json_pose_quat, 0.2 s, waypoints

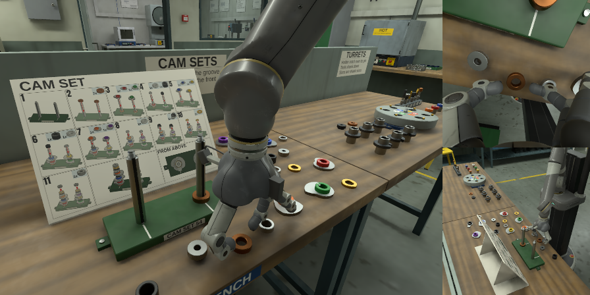R 421 252 22, 0 -2 -100, 6 -100 2, 48, tips 0 -37 158, 30 125 157, 0 35 160, -30 125 157. Camera 206 516 362, 65 -63 -43, -68 -73 3
{"arm": {"position": [0.421, 0.252, 0.022], "rotation": [0.008, 0.999, 0.032, -0.002], "gripper": 0.048, "thumb": [0.000, -0.037, 0.158], "index": [0.030, 0.125, 0.157], "middle": [0.000, 0.035, 0.160], "ring": [-0.030, 0.125, 0.157]}}

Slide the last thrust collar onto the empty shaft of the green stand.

{"arm": {"position": [0.420, 0.252, 0.014], "rotation": [0.008, 0.999, 0.031, -0.001], "gripper": 0.049, "index": [0.030, 0.125, 0.156], "ring": [-0.030, 0.125, 0.156]}}
